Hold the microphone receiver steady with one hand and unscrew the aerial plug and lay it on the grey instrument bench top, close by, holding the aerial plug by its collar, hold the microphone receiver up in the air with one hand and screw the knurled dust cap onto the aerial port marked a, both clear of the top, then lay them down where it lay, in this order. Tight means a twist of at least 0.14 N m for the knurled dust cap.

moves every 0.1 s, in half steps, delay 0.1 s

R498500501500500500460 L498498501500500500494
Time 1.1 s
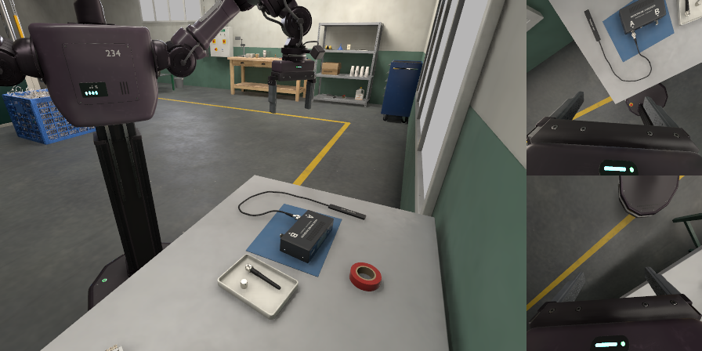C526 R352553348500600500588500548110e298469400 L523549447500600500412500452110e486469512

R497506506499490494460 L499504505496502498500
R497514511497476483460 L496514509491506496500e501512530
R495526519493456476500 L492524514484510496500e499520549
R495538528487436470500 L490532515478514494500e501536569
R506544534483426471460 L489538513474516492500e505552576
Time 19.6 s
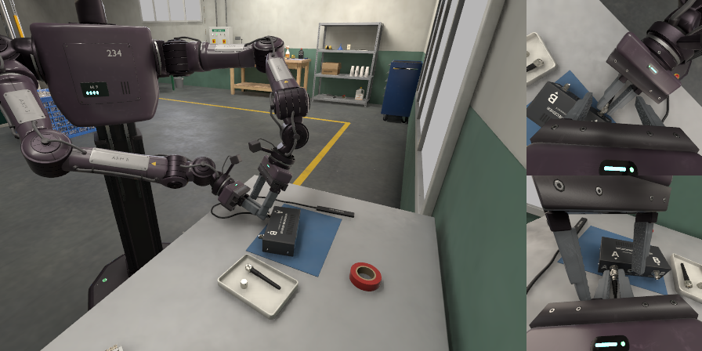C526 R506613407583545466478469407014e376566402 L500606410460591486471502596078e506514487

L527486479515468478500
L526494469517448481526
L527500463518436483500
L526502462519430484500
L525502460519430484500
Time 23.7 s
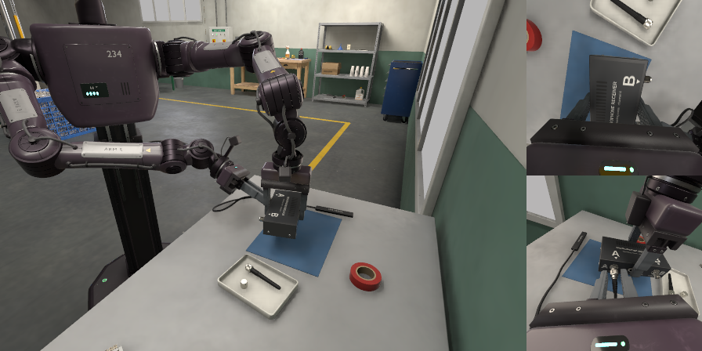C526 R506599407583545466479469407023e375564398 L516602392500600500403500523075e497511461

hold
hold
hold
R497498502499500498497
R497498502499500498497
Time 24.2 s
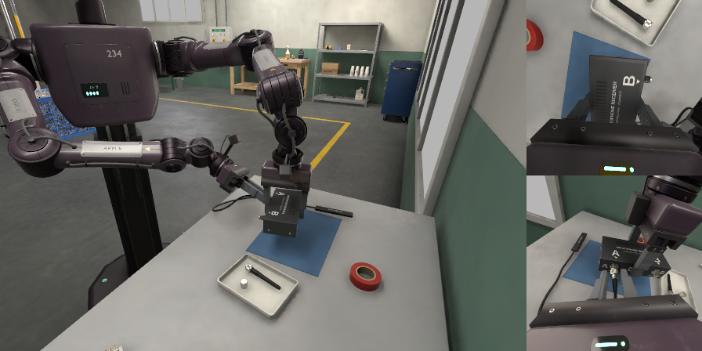C526 R506599407583545466479469407023e374564398 L516601392500600500403500523075e497511461

R498498501500500500500
Re512476489
Re517458478
Re518454480
R497498502e520454483
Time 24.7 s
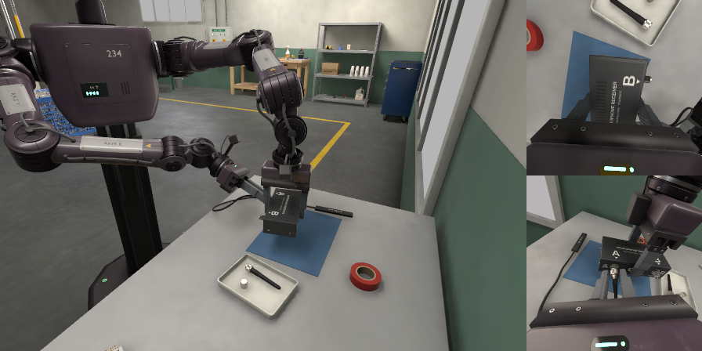C526 R506599407583544466479469407020e376559395 L516601392500600500403500523075e497511461

R497498502506500499500e515460486
R500500500525500495500e498492492
R503502498549500488500
R502502499575500482500
R498498501594500478500
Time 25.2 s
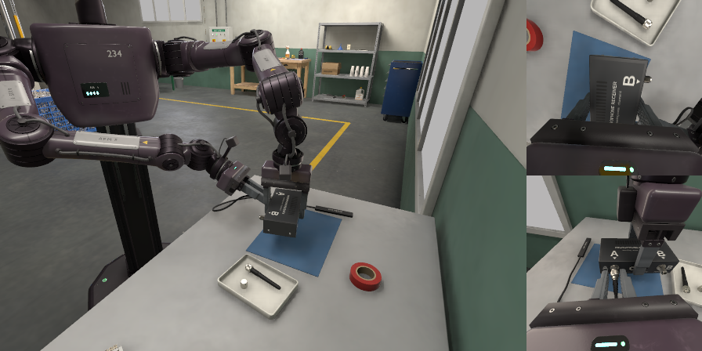C526 R507599407586547478477496403020e376554392 L516601392500600500403500523075e497511461

R497498502602500476500
R497496502603500475500
R498496504603498475500
R498496504601498474500
R497494502601500474500
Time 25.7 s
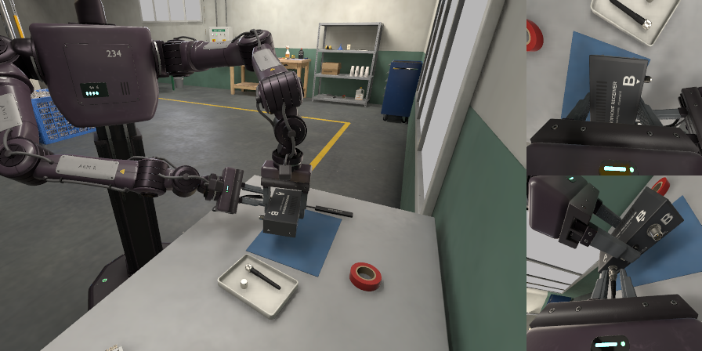C526 R507599407595526517487583445020e366569397 L516601392500600500403500523075e497511461

R497494502597500476500
R497494502577500481500
R497496502553500488480
R497496502528500493500
R497496502
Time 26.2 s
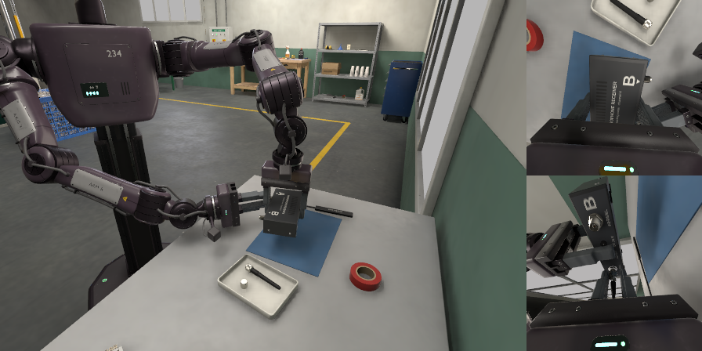C526 R507599407597493525503599515020e369577409 L516601392500600500403500523075e497511461

hold
hold
hold
R497498502494500501500
R497500502473500506500
R497500502450500513500
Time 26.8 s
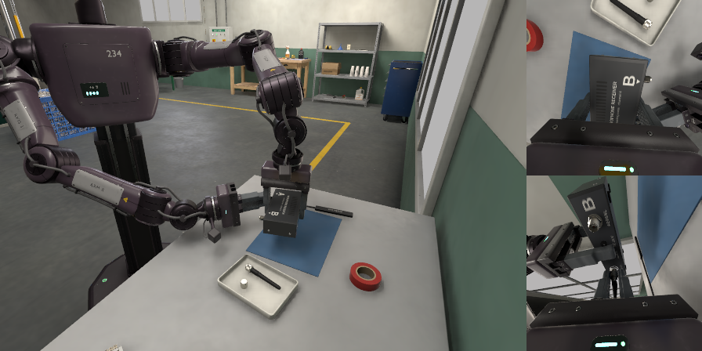C526 R507599407597493525504599514014e369577410 L516601392500600500403500523075e498511462

R497500502423500519500
R497502502402500522500
R497502502394498525500
R497502502394498525500 L497494502500498500500
R497502502394498525500 L497494502
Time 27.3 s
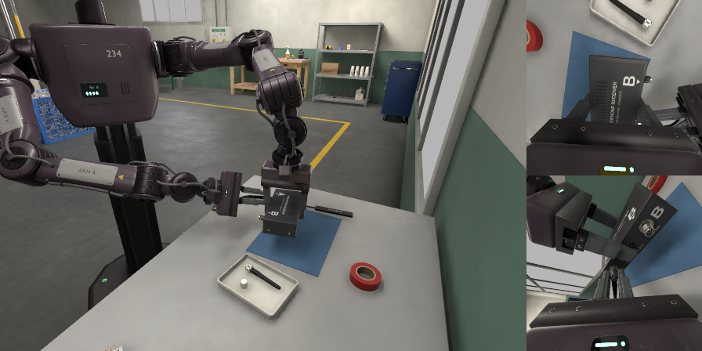C526 R507599407595528516486580442014e366570397 L516601392500600500403500524075e497511461

R497502502394498525500
R497502502394498525500
R497500502394498525500
R498500501395498526500
R498498501398500524500
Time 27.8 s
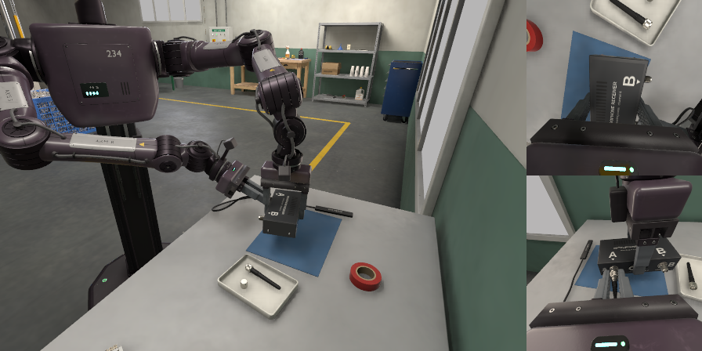C526 R507599406585546474477488403014e376554392 L516602392500600500403500523075e497511461

R497498502419500519500
R498496501444498514500
R497498499472498507500
hold
R497498502
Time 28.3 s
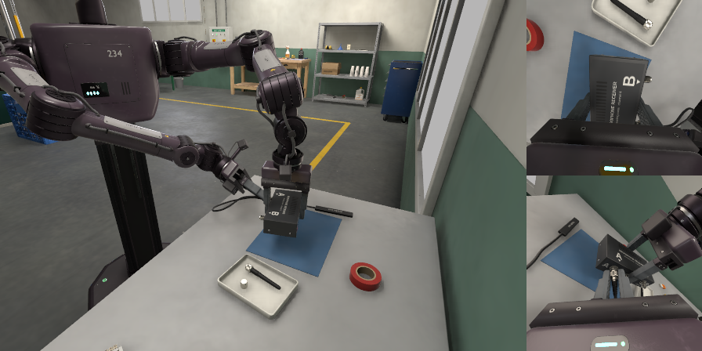C526 R507599406579532447484428432014e390542399 L516601392500600500403500523075e497511461

hold
R498498504500500500510
R499500503500500500507
hold
R497498502
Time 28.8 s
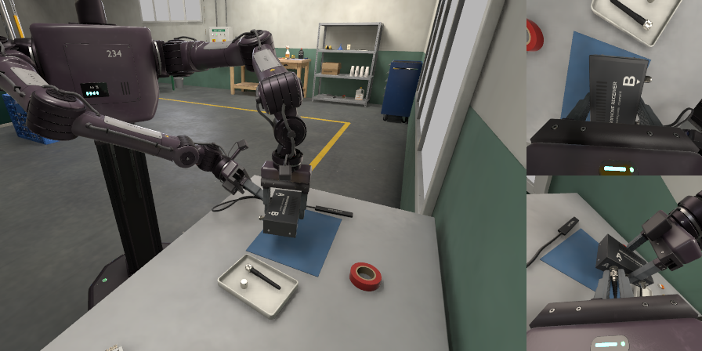C526 R507599406579532447484428433014e390542399 L516601392500600500403500523075e497511461

hold
hold
R499498503506500499500
R498498504527500494500
R498498504551500489500
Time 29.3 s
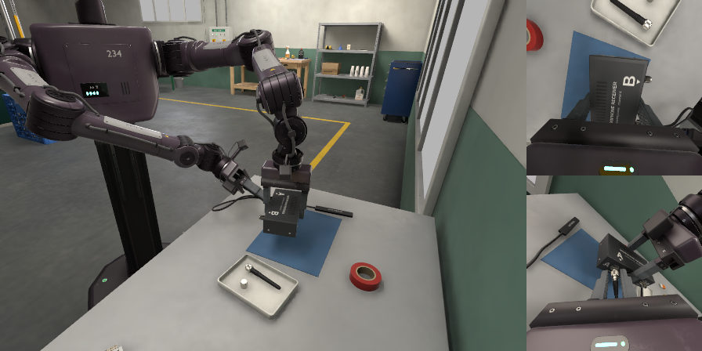C526 R507599406579533448484429431021e390542399 L516601392500600500403500523075e497511461

R497498502578500483500e443556470
R497498502597500476500
R497498502605500474500
R498496504607500473500
R498496504607500473500
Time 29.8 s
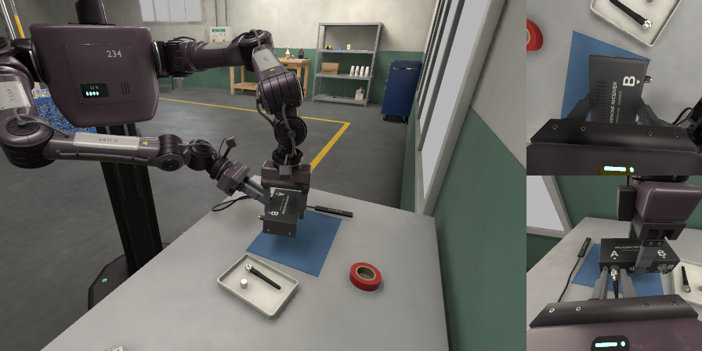C526 R507599407586547480477500403021e374557392 L516601392500600500403500523075e497511461

R499496503606498475500
R498496504606498475500
R497496502605500474500
R497496502607500473500
R498494504601500474500
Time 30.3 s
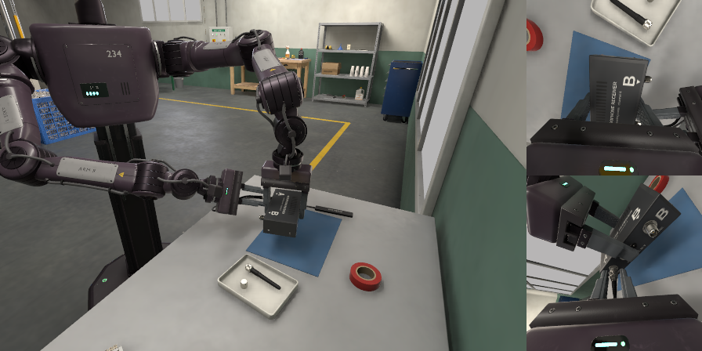C526 R507599407595523519488587453021e365572400 L516601392500600500403500523075e497511461

R496494505581500481500
R497494502556500486479
R496496500527500491500
hold
hold
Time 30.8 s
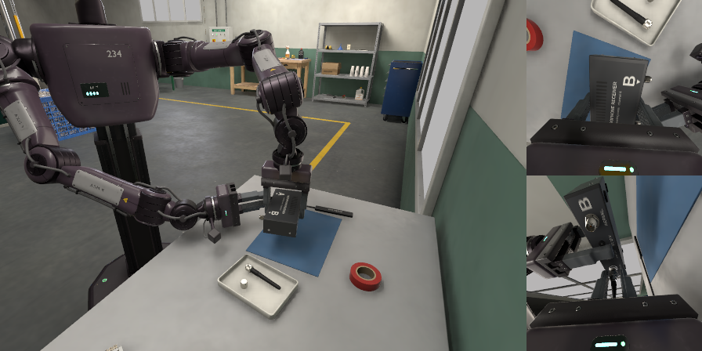C526 R507599407597492524504598517021e369577411 L516601392500600500403500523075e497511461

hold
hold
R498498504494500501500
R498498504476500507500
R497498502450500513500
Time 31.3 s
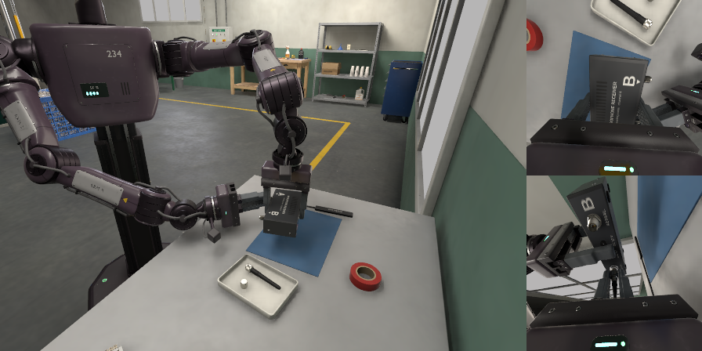C526 R507599407597494524503599513014e369577410 L517601392500600500403500523075e497511461

R497500502422498517500
R498500501402498522500
R498500501394500525500
R497500502394500525500
R497502502394498525500
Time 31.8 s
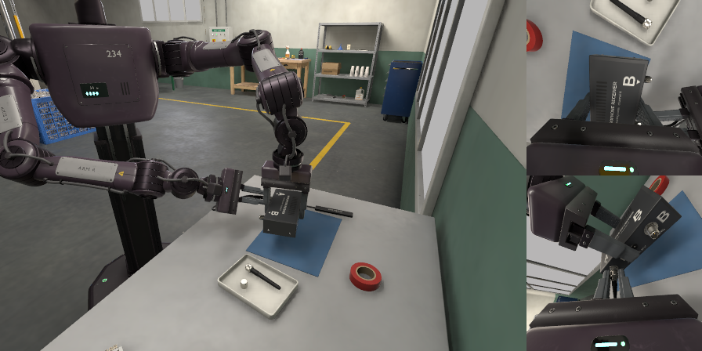C526 R507599407594532513484574435014e365570398 L516601392500600501403500524075e497511461

R498502501394498525500
R498500501394498525500
R498500501392498526500
R498500501392498526500
R498498501398498524500
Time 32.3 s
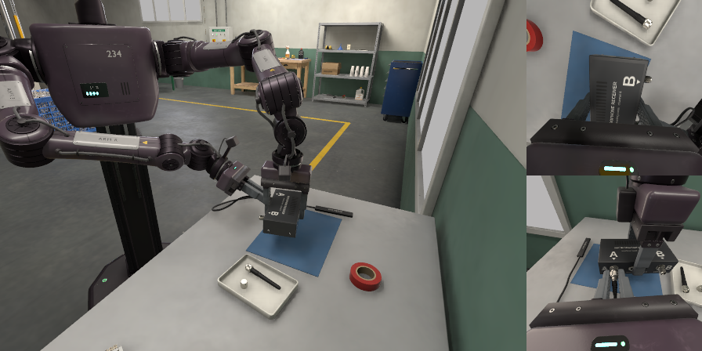C526 R507599406584545469477478405014e376554392 L516602392500600500403500524075e497511461

R498496501419498519500
R498496501444500514510
R497496499472500507507
R497498502492498502500
R497498502
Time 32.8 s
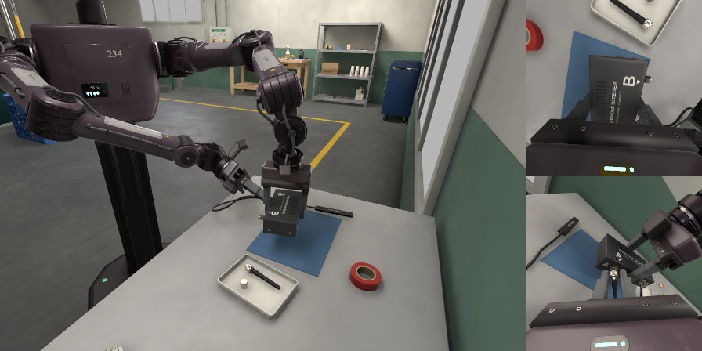C526 R507599406578532447484428432024e390543399 L516601392500600500403500523075e497511461

R498498501506500499500
R499498503527500494500
R498498504550500487500e461536476
R497498502577500481500
R497498502597500476500
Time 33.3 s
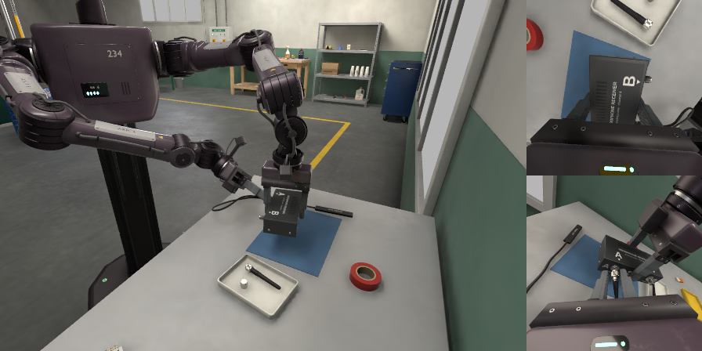C526 R507599406581541458480451415021e385546396 L516601392500600500403500523075e497511461

R497498502606500475500
R498496504608498474500
R498496504607500473500
R498498504607500473500
R498496504606498475500
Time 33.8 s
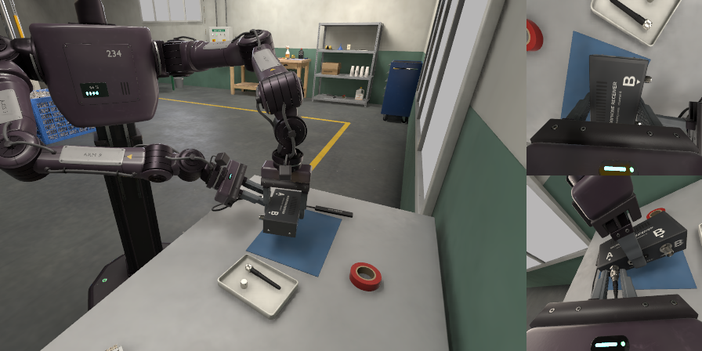C526 R507599407592540502480551416021e368565394 L516601392500600500403500523075e497511461

R497496502606498475500
R497494502607500473500
R498494504601500474500
R497494502580500479500
R497496502556500486479
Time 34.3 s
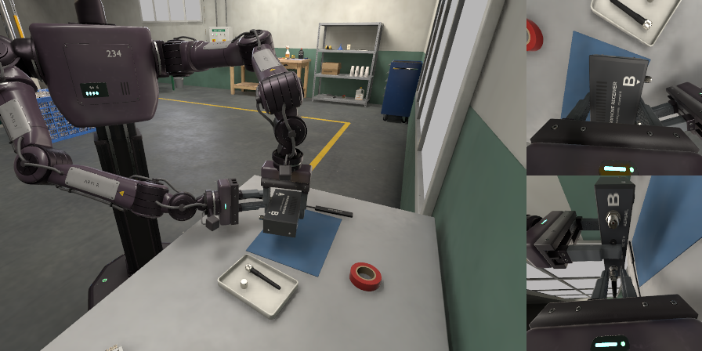C526 R507599407597501525499600498021e367576406 L516601392500600500403500523075e497511461

R497496502528500493500
hold
hold
hold
hold
R497498502494500501500
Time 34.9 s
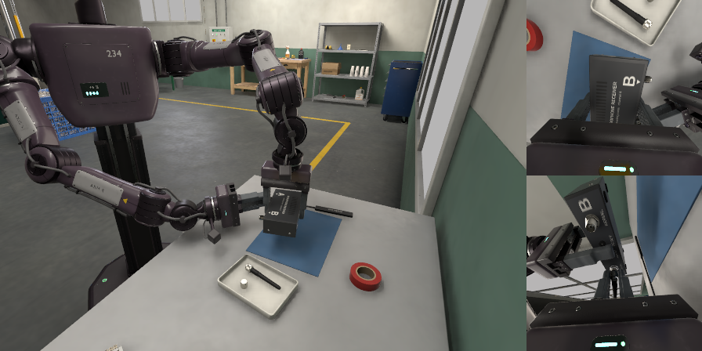C526 R507599407597492524504598517014e369577411 L516601392500600500403500523075e497511461

R497498502475500505500
R497498502451500512500
R497498502422500517500
R497500502402500522500
R497500502394500525500
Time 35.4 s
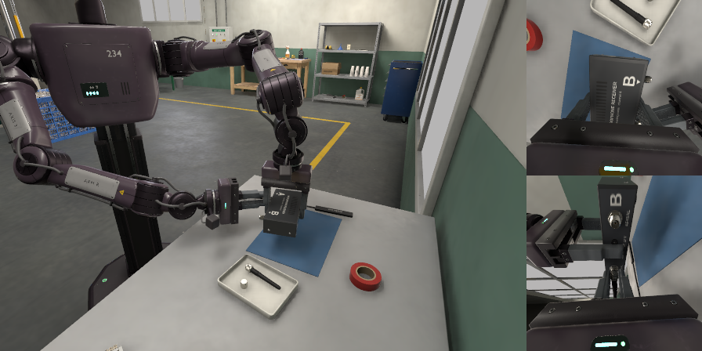C526 R507599407597510524495598480014e366575404 L516601392500600501403499523075e497511461

R497500502394498525500
R498502501394498525500
R498502501394498525500
R498500501394498525500
R498500501394498525500
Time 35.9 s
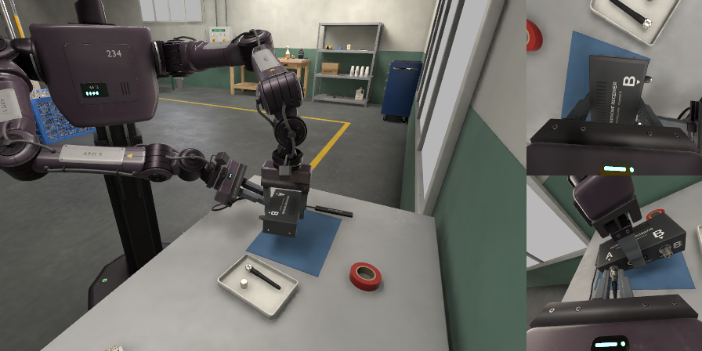C526 R507599406589544493478530407014e370562393 L516601392500600501403500524075e497511461

R497500502394498525500
R497498502398498524500
R498496501417500520500
R498496501444500514500
R498496501472500507500
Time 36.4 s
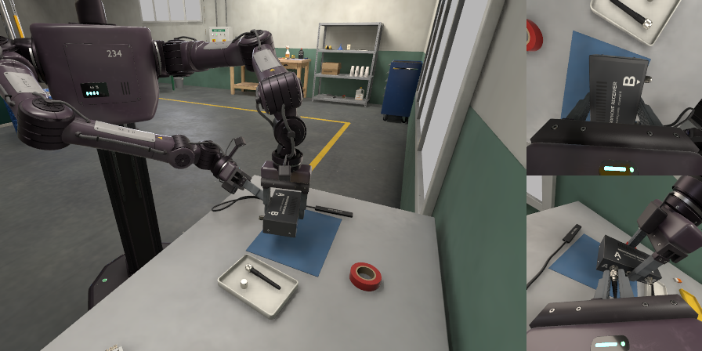C526 R507599406580536451482438424014e387545397 L516602392500600500403500523075e497511461

hold
hold
hold
hold
R498498504500498500510
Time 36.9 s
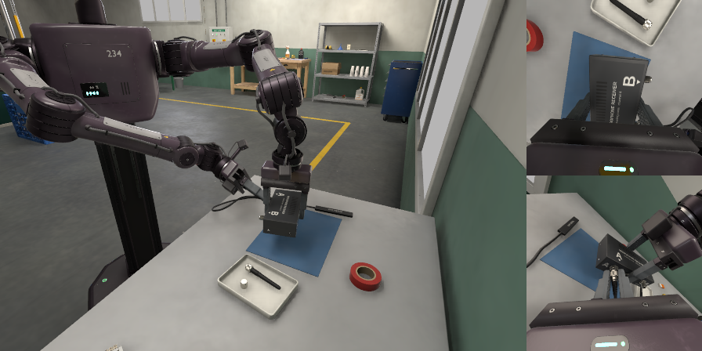C526 R507599406578532447484428432014e389543399 L516601392500600500403500523075e497511461

R497498502500498500507
R497498502500500500500
hold
hold
R497498499514500496500
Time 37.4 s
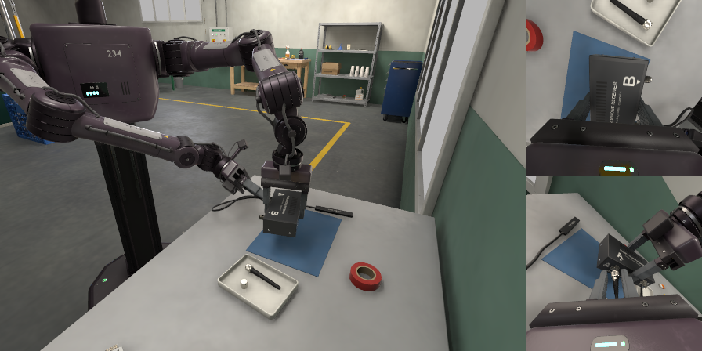C526 R507599406579532447484428432023e390543399 L516601392500600500403500523075e497511461

R498498501537500492500
R497498502565500485500
R497498502589500478500e434566474
R496498500603500475500
R497498502607500473500
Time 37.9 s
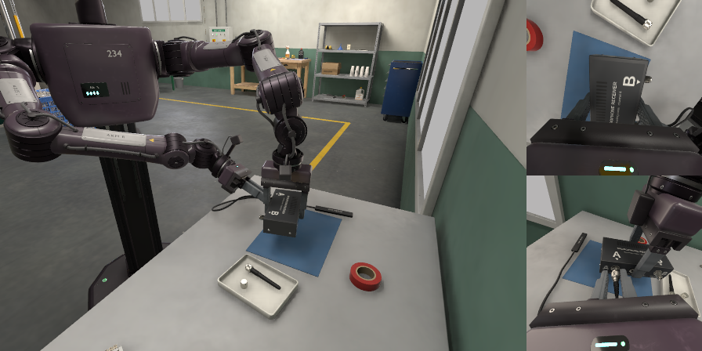C526 R507599406584546470478479405021e380552393 L516601392500600500403500523075e497511461

R498496504607500473500
R498498504606500475500
R497498502606498475500
R497496502607498473500
R497494502607500473500
